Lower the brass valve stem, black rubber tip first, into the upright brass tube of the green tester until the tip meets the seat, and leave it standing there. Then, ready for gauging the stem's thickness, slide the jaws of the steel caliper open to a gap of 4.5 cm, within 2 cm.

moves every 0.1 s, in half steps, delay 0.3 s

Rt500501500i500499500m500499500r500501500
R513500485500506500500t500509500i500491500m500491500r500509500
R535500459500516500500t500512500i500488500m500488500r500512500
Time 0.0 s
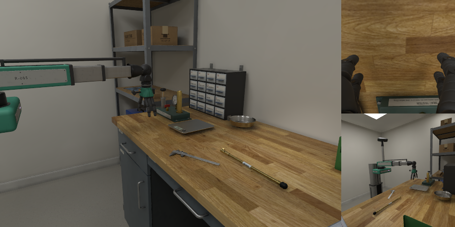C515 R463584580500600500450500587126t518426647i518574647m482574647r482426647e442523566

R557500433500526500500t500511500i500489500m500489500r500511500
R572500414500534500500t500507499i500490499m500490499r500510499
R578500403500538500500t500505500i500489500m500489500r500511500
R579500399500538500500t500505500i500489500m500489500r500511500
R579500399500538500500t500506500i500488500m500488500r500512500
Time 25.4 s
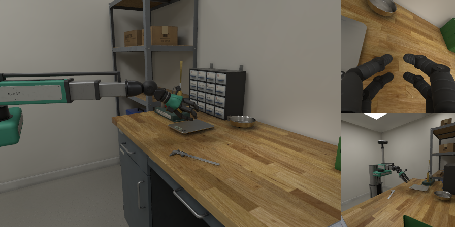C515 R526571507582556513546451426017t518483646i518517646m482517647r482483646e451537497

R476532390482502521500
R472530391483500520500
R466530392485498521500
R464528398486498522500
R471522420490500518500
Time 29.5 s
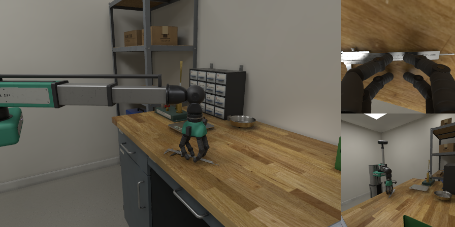C515 R521598456500600500581500441016t519484646i518516646m482517647r482483646e497537458

hold
R500502500i500503501
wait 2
R500492500t499495502e497490503
R500478500i500503502e497476503
R500460500t500499500i500501500e499464502
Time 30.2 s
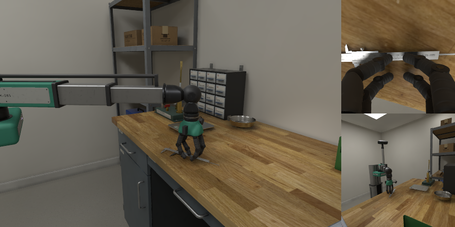C515 R519598458500600501581500441016t519484646i518516646m482517647r482483646e494537459

R500446500t501503499i500499499e499456502
R500444500e500456500
R500442500t500503499e500456500
R500444500e500458500
R500448500e500458500
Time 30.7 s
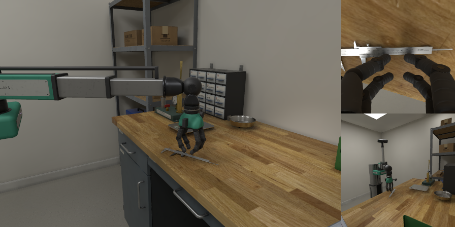C515 R519589458500600500581500441020t518481648i518517647m482517647r482483646e494529460

R500460500e500460500
hold
hold
hold
hold
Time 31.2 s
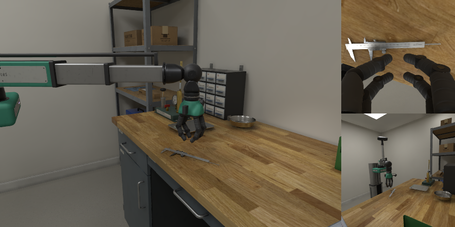C515 R519578458500600500581500441018t518483647i518517647m482517647r482483646e494517460

hold
hold
hold
hold
hold
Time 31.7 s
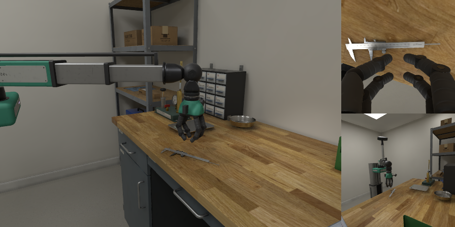C515 R519578458500600500581500441018t518483647i518517647m482517647r482483646e494517460

hold
hold
hold
hold
hold
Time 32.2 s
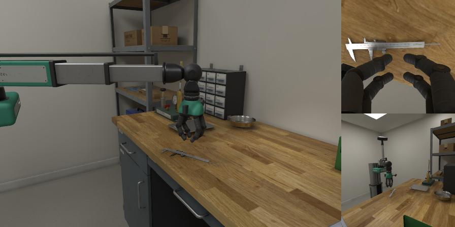C515 R519578458500600500581500441018t518483647i518517647m482517647r482483646e494517460

done
